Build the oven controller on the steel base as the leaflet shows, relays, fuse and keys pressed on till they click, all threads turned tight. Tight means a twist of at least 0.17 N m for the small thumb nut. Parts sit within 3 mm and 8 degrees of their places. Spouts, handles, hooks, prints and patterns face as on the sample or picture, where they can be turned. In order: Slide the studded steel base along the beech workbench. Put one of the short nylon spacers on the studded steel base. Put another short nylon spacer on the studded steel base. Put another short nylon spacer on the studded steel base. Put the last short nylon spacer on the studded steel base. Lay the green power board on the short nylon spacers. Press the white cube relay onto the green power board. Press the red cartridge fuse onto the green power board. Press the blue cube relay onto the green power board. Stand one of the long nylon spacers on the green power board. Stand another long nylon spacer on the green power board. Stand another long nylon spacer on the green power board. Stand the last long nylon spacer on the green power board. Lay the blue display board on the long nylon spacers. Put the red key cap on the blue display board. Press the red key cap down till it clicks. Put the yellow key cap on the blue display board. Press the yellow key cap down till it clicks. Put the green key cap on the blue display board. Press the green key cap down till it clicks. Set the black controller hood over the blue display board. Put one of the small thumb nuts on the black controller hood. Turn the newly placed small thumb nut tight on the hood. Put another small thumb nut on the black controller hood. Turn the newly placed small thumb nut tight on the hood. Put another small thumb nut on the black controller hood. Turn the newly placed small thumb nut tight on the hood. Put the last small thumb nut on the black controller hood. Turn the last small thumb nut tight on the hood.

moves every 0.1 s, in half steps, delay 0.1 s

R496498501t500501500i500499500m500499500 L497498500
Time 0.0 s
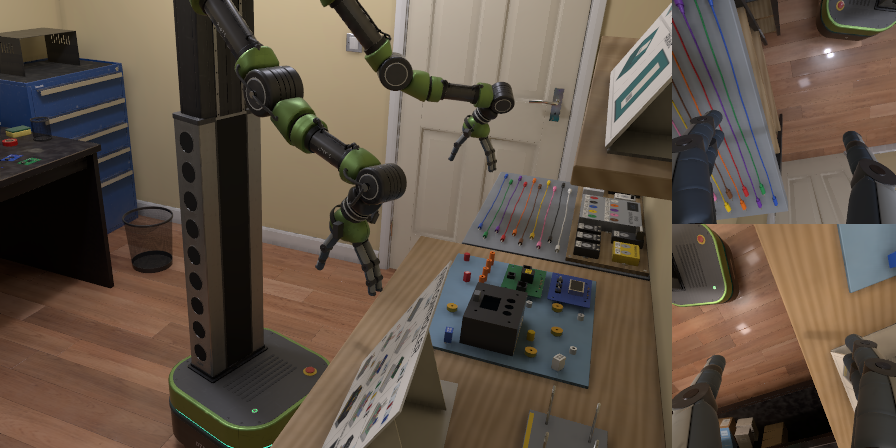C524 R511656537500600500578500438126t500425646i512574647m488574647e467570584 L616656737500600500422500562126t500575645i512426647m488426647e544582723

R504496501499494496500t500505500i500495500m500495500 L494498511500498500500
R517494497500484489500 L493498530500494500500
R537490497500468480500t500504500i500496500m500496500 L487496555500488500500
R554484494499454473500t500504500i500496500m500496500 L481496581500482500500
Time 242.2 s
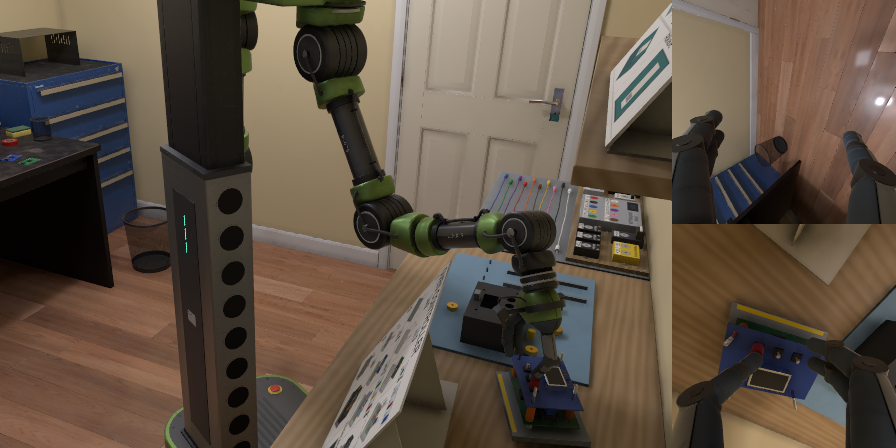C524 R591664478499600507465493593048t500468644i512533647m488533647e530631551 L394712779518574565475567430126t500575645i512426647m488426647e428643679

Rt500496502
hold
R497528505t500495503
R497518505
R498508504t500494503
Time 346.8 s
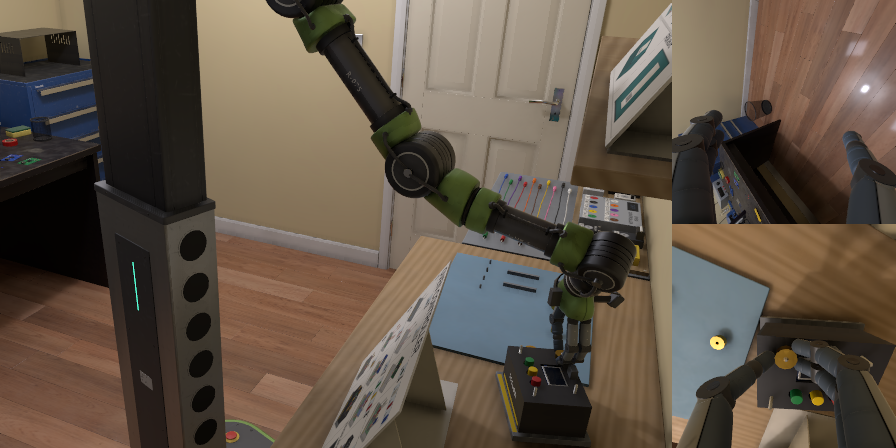C524 R611666488500600500509500400018t500482645i512517646m488518647e540584510 L346674707504574567489567427126t500575645i512426647m488426647e399606617

R500500500500584500500t500509496i500495498m500492497
R500500500500612500500i500494498m500491497
R499498498502624499500t500509497m500490497
R499498498501626497500
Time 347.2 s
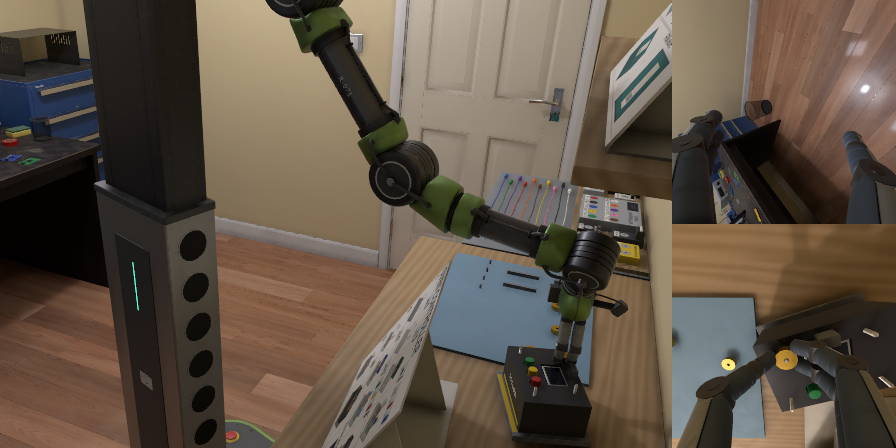C524 R612666488499600500455499411015t500484644i512515646m488518646e531592514 L346674707504574567489567427126t500575645i512426647m488426647e399606617

R499500498499628498500
R500498500499626498500t500508497
R500498500499626498500
R498498501499624498500
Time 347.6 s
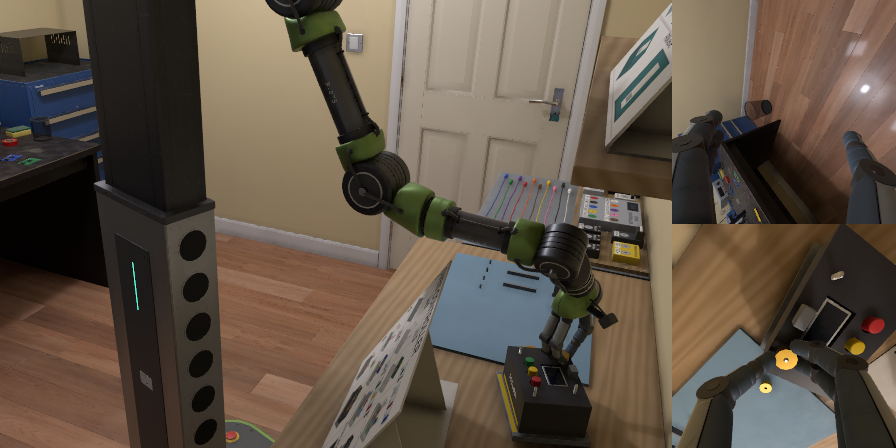C524 R612666488499600500406499466015t500484644i512515646m488517646e520598521 L345674707504574567489567427126t500575645i512426647m488426647e399606617

R500498500499618498500t500506498i500496499m500492498
R500494500499584496500t500503499i500499499m500497499
R500488500499540496500t500499500i500501500m500501500
R498488501499476498500t500498500i500502500m500502500
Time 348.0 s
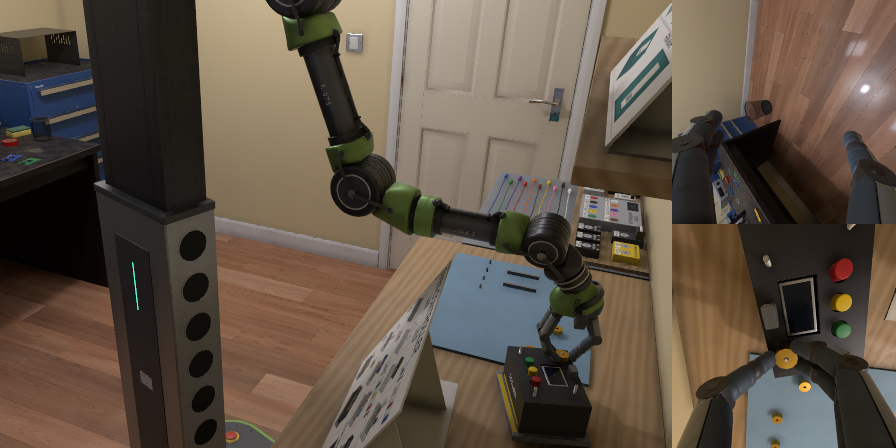C524 R612666487500600501402500519017t500483645i512516646m488518647e516601526 L346674707504574567489567427126t500575645i512426647m488426647e399606617

R498490501498424501500t500497500i500503500m500503500
R498494501500390500500m500503500
R500498500500378500500t500498500
R500498500501374497500i500501500
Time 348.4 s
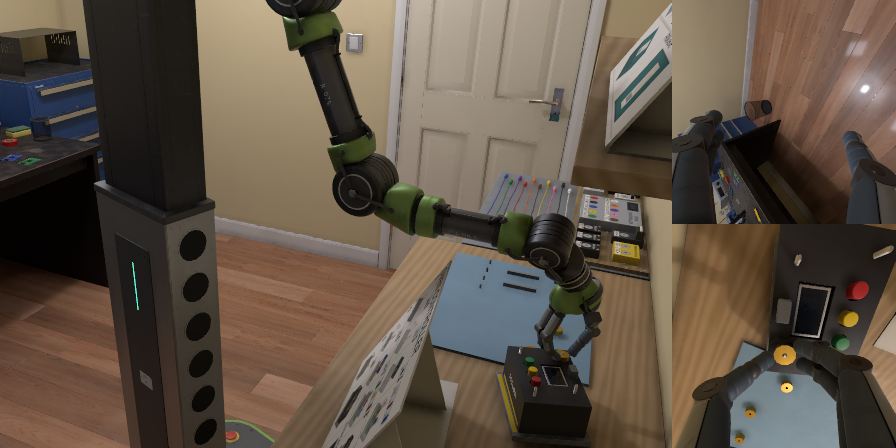C524 R611665488499600500406499467023t500480645i512519646m488521647e519599522 L345674707504574567489567427126t500575645i512426647m488426647e399606617

R500498500501374497500t500498501i500502501m500501500
R498498501501374497500
R498496501502374499500t500498501i500502501
R497498499500374500500t500499500
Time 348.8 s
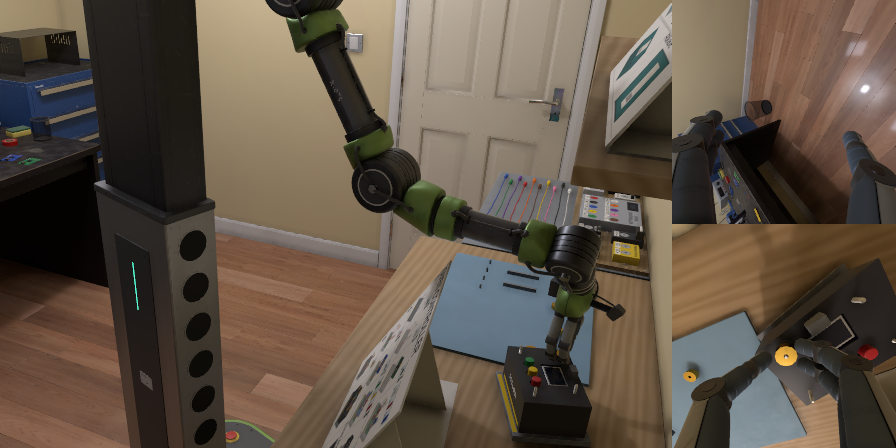C524 R611665488500600500454500411026t500478646i512521647m488522647e529592514 L345674707504574567489567427126t500575645i512426647m488426647e399606617

R497498499500380500500t500503500i500496500m500496500
R498502501500414500500t500505500i500494500m500495500
R499506503t500505500m500495500
R497508503t500501500i500499500m500499500
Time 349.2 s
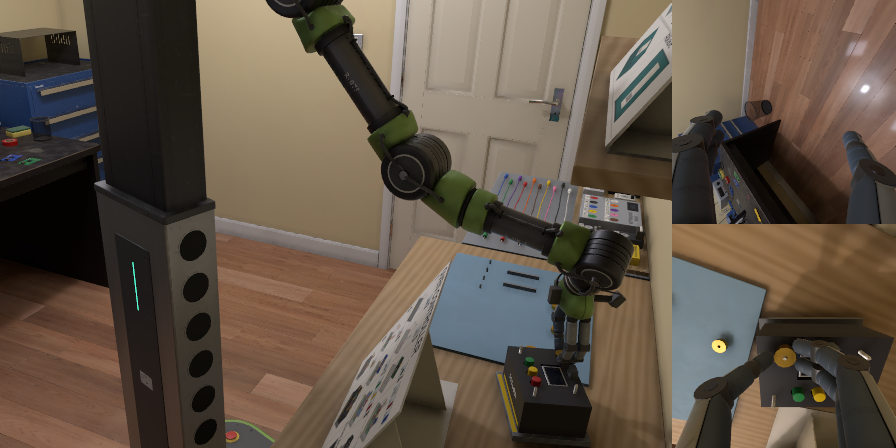C524 R611665488501600500508500400019t500481646i512516647m488518647e540585510 L346674707504574567489567427126t500575645i512426647m488426647e399606617

R496504501501504502500t500503499i500498499m500497499
R497502499500538500500t500507497i500495498m500494498
R499500498500578500500t500508496i500494497m500493497
R498500501500610500500t500508496i500494497m500493497
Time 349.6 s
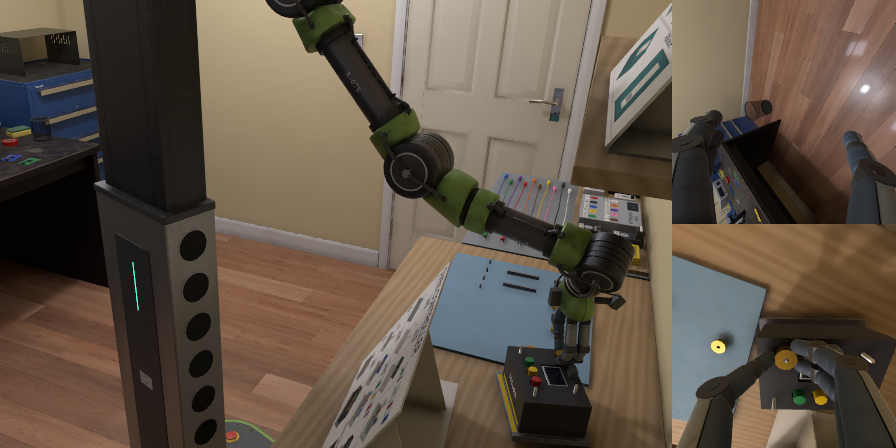C524 R612666488500600500491500400016t500483645i512515646m488517646e537587511 L346674707504574567489567427126t500575645i512426647m488426647e399606617

R498498501500624500500t500508497i500495498m500493497
R498498501502626499500m500492498
R498498501501628497500m500491497
R498498501501626497500
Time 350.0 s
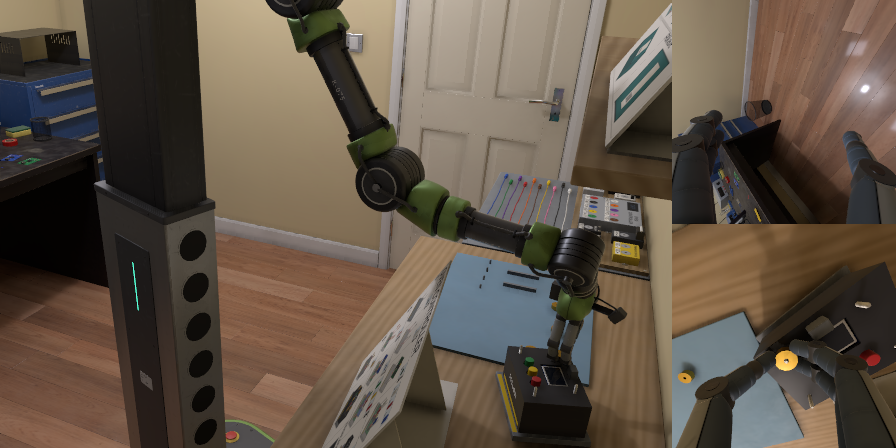C524 R612666488499600500426499432015t500484644i512515645m488518646e525595517 L346674707504574567489567427126t500575645i512426647m488426647e399606617

R498498501499626498500
R498498501499624498500
R498496501499620498500t500506498i500496499m500493498
R499492503499588496500t500503499i500498499m500497499
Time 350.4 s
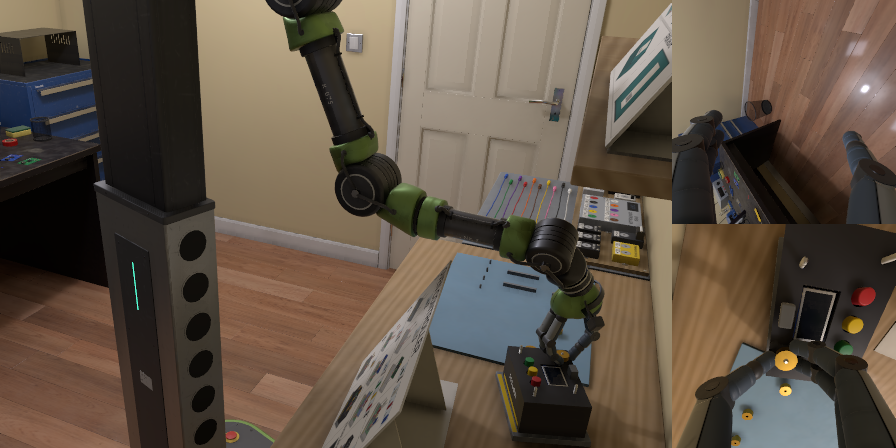C524 R612666487499600501400499500015t500483644i512514645m488517646e517600524 L346674707504574567489567427126t500575645i512426647m488426647e399606617

R499488503499546496500t500499500i500501500m500501500
R499486504499484498500t500498500i500502500m500502500
R499488503500430500500t500497500i500503500m500503500
R498494501500392500500
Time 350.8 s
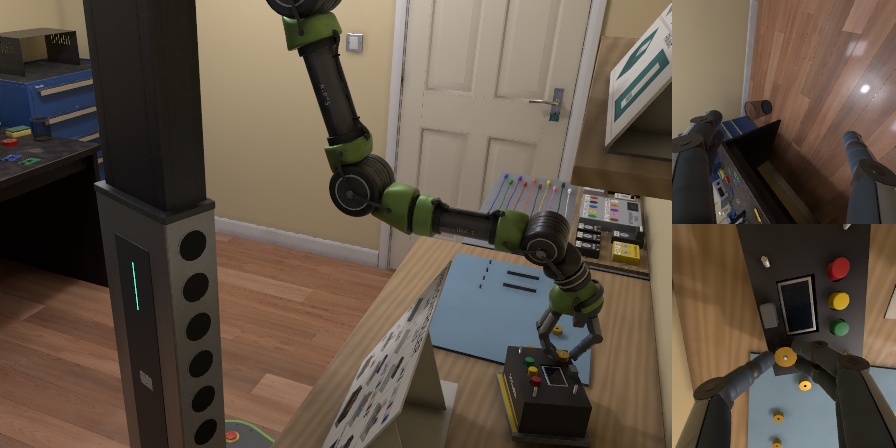C524 R611665488499600500400499504021t500481644i512518646m488519646e516600525 L345674707504574567489567427126t500575645i512426647m488426647e399606617

R500498500499378498500
R502498499501374497500i500501500
R500498500501374497500t500499500i500502500
R499498498502374499500t500498500i500503500m500501500
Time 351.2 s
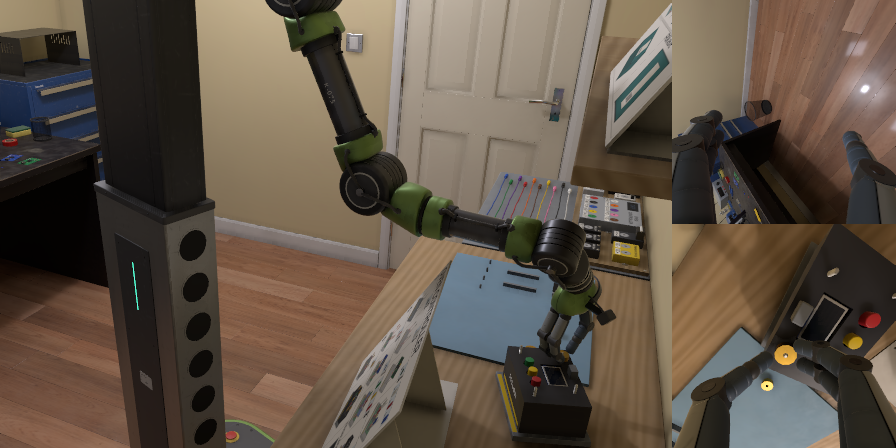C524 R611665488500600500423499436023t500479644i512519646m488521646e524596518 L345674707504574567489567427126t500575645i512426647m488426647e399606617

R497498499502376499500t500498501i500503501
R497496499500376500500
R496496501500378500500t500501501i500499501m500498501
R498502501502408499500t500504500i500495500m500496500
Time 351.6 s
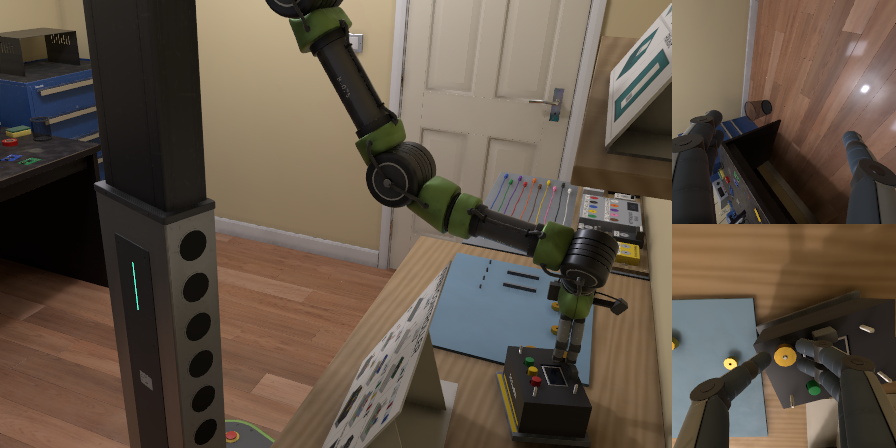C524 R611665488500600499487499401027t500478645i512521647m488521647e536588511 L346674707504574567489567427126t500575645i512426647m488426647e399606617

R499508503t500505500m500495500
Rt500505500i500495500m500494500
R496504501500502500500t500502500i500499500m500498500
R498500501498534501500t500504499i500497499m500496499
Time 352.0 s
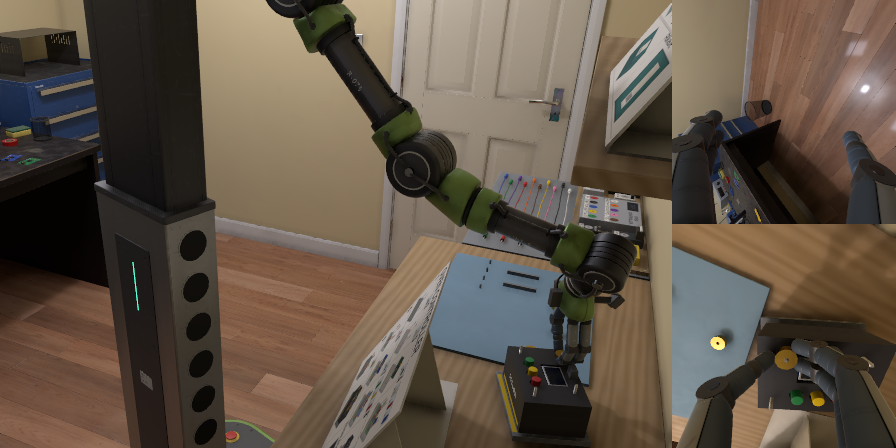C524 R611666488500600501509501400018t500482646i512517647m488517647e540584509 L346674707504574567489567427126t500575645i512426647m488426647e399606617

R498500501498574501500t500507497i500494498m500494497
R500500500500608500500t500509496i500494497m500492497
R499500498500622500500i500494498m500492497
R499498498501626497500
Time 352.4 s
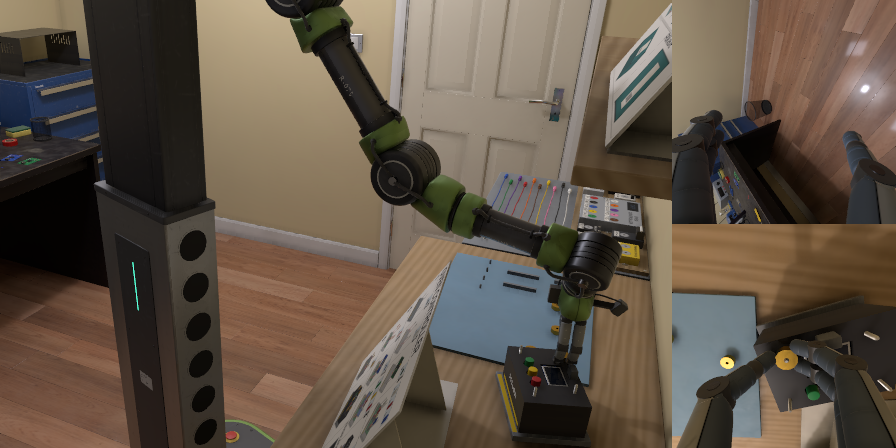C524 R612666488499600500458499409015t500484645i512514646m488517646e531591514 L346674707504574567489567427126t500575645i512426647m488426647e399606617

R497498499499626498500t500509497i500494498m500490497
R497498499499626498500m500491497
R497498499499626498500
R498498501499624498500
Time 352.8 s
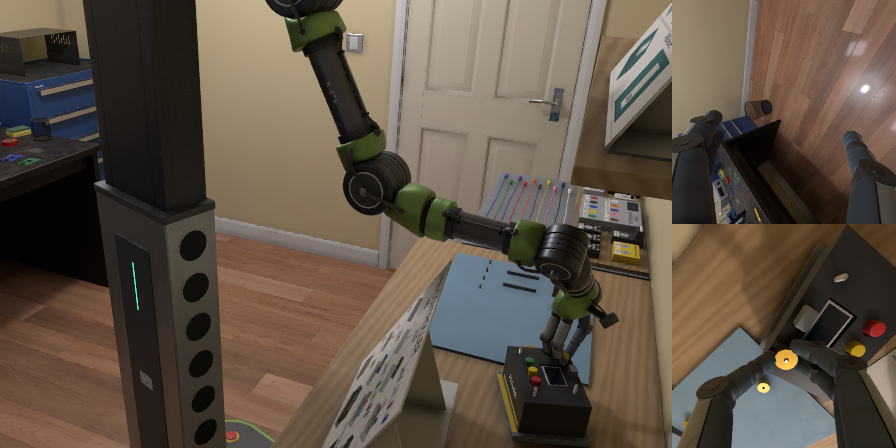C524 R612666488499600500407499463015t500483645i512515646m488516646e520598521 L346674707504574567489567427126t500575645i512426647m488426647e399606617

R498498501499622498500
R500498500499592498500
R500498500499552496500
hold
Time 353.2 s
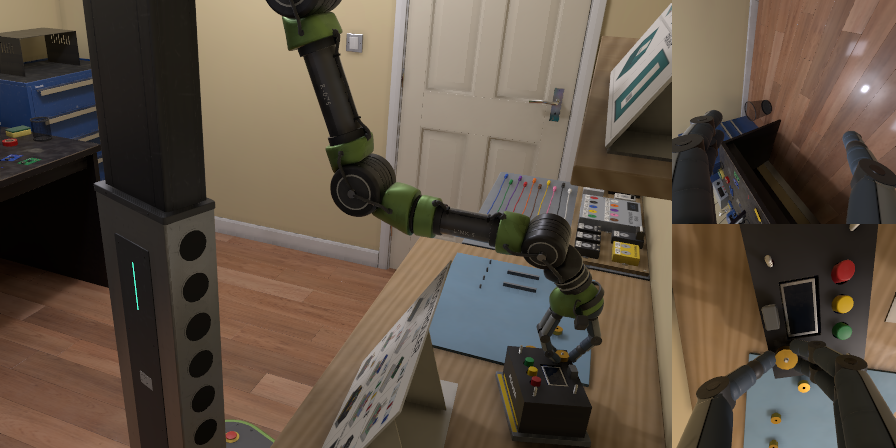C524 R612666487500600501402500520015t500484645i512515646m488516646e516601525 L346674707504574567489567427126t500575645i512426647m488426647e399606617

hold
hold
R501492502t500508497i500494498m500492497
R499488503501492502500t500503499i500497499m500496499
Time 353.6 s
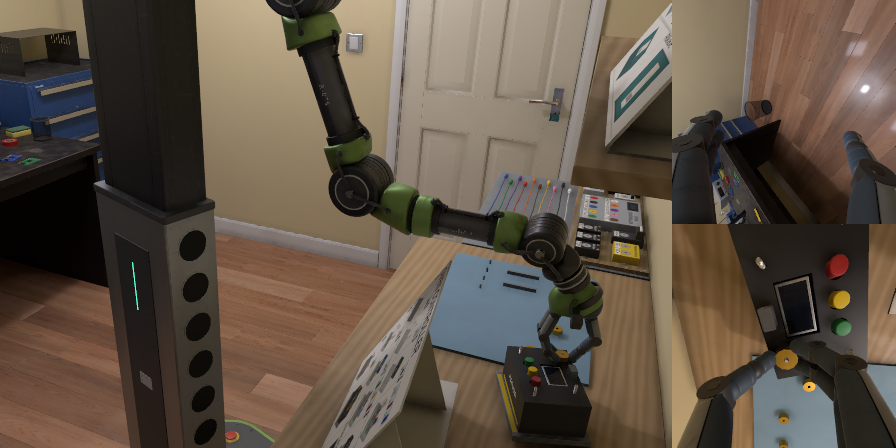C524 R612666487501600500402501521015t500484645i512515646m488516646e516601526 L345674707504574567489567427126t500575645i512426647m488426647e399606617

R499488503501458502500t500499500i500501500m500501500
R499488503500422500500t500499500i500502500m500502500
R498492501500394500500t500497500i500503500m500504500
R498494501499384498500t500497500i500503500m500504500
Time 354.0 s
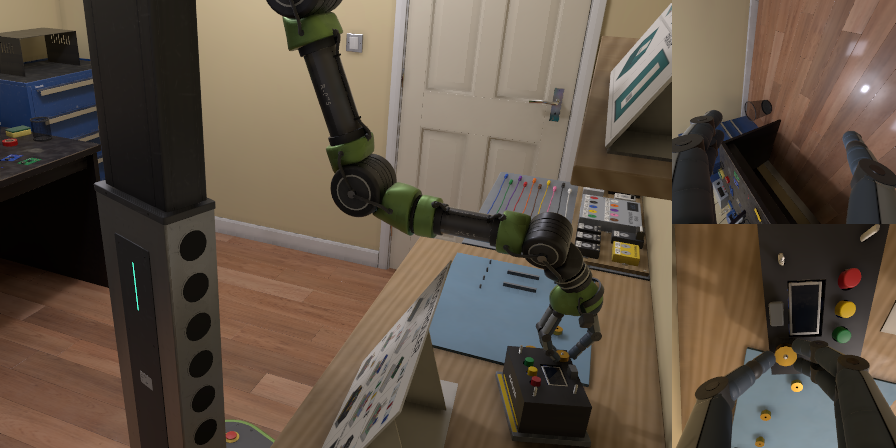C524 R611665488499600500401499485020t500481645i512518646m488518646e517600523 L345674707504574567489567427126t500575645i512426647m488426647e399606617

R499496498499380498500t500497500
R500498500501380497500i500502500m500502500
R500500500502380499500t500498500i500502500
R500498500502382499500m500501500
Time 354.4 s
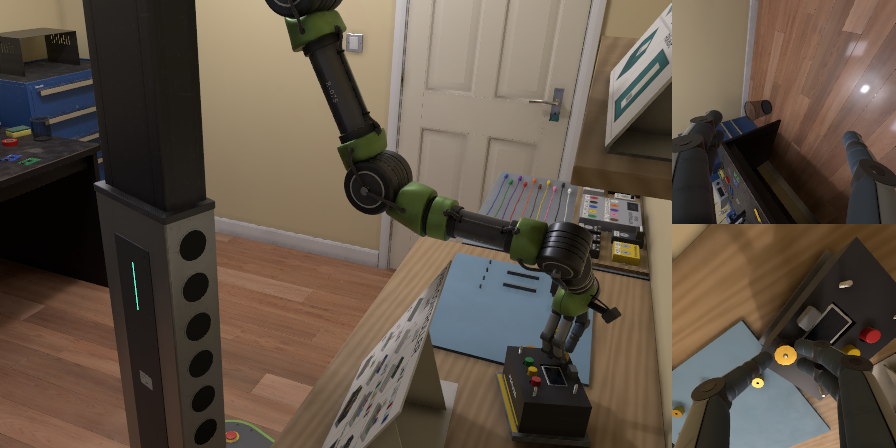C524 R611665488500600500435500424025t500478645i512520647m488521646e526595517 L345674707504574567489567427126t500575645i512426647m488426647e399606617

R497498499500382500500
R497498499500388500500t500503500i500496500m500496500
R496502501500420500500t500504500i500495500m500495500
R497506503
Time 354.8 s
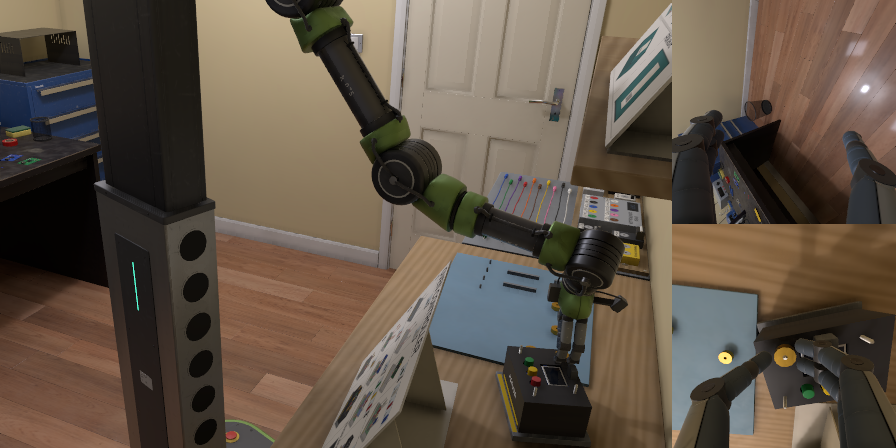C524 R611665488500600500495500400022t500480645i512518647m488519647e537587511 L346674707504574567489567427126t500575645i512426647m488426647e399606617

R497508503t500504500i500496500m500495500
R498504501500508500500t500500501i500499500m500499500
R500500500500546500500t500503499i500498499m500497499
R499500498500588500500t500506498i500495498m500495498
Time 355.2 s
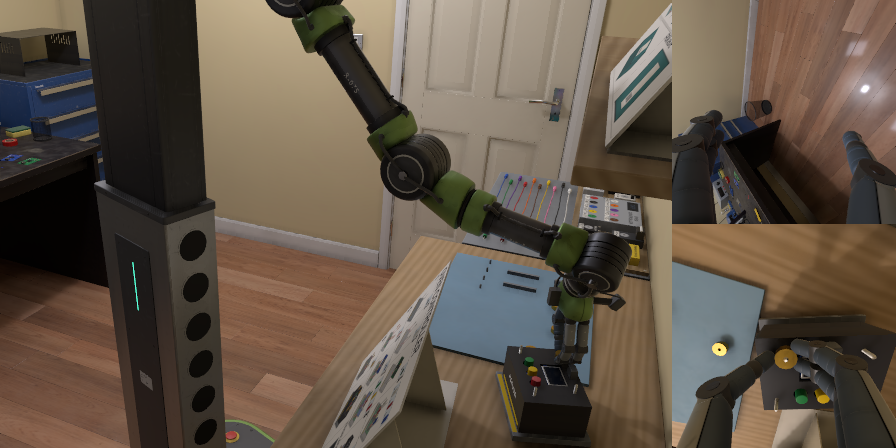C524 R611666488500600500493500400018t500482645i512516646m488517647e537586511 L346674707504574567489567427126t500575645i512426647m488426647e399606617

R500500500500620500500t500506497
R497500499500632500500t500506498m500494498
R497500499502636499500t500507497m500492497
R496498501501628497500t500507497i500497499m500490496
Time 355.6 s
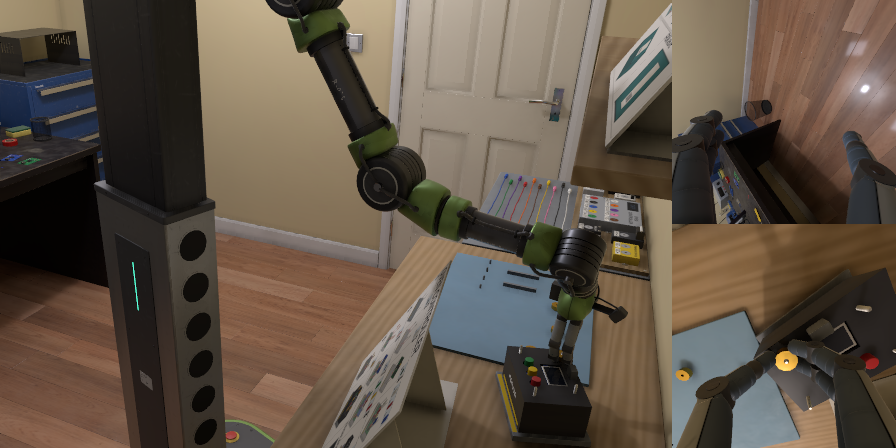C524 R612666487499600499428499431015t500483644i512513645m488518647e525595517 L346674707504574567489567427126t500575645i512426647m488426647e399606617

R497498503501592497500
Rt500508498i500496499m500490497
hold
Rm500489497
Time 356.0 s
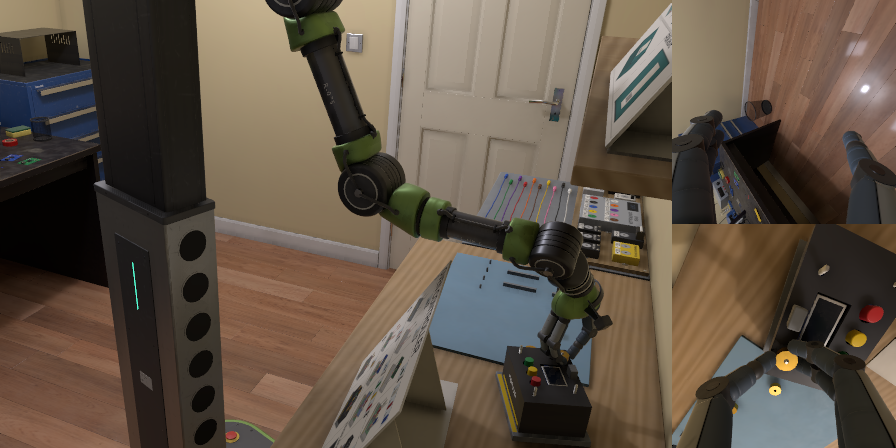C524 R612666487500600500407500464014t500484644i512513646m488518646e520598521 L346674707504574567489567427126t500575645i512426647m488426647e399606617

hold
R497498505t500506498m500491497
R497492503t500502499i500499499m500497499
R497488503500494500500t500499500i500501500m500501500
R495488504500462500500t500498500i500502500m500502500
R495490506500428500500t500497500i500503500m500503500
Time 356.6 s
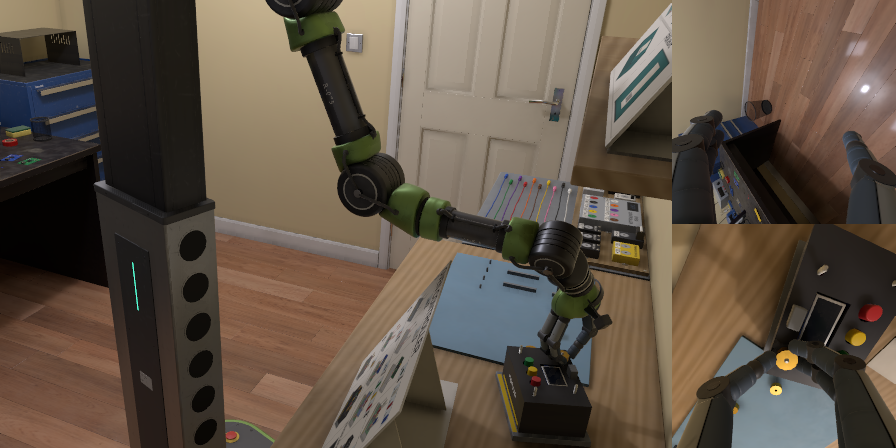C524 R612665487500600500407500463017t500483645i512515646m488519647e520598521 L346674706504574567489567427126t500575645i512426647m488426647e399606617

R495494504500402500500t500497500i500503500m500503500
R497496503502394499500t500497500m500502500
R498496501502392499500t500499500i500501499
R499498498502392499500i500500499
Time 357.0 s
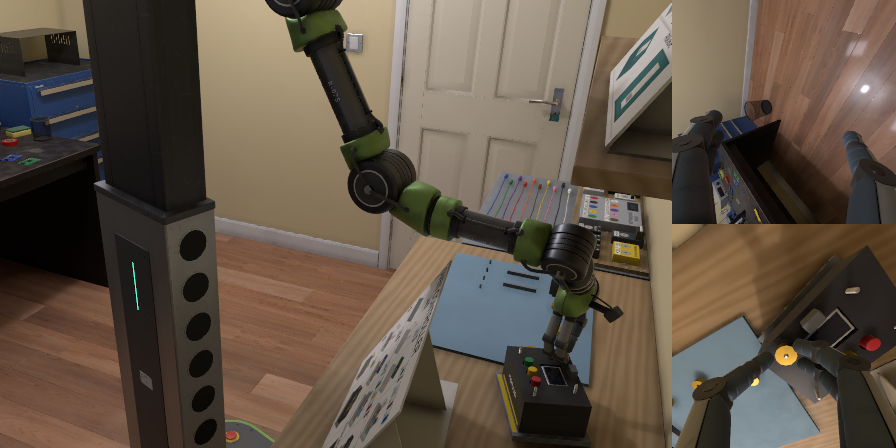C524 R611665488500600500441500419024t500479645i512518646m488522647e528593515 L345674707504574567489567427126t500575645i512426647m488426647e399606617

R499498498500392500500
R498498501500398500500t500503501i500498501m500495500
R496502501500428500500m500494500
R497508503t500504501i500497501m500494500
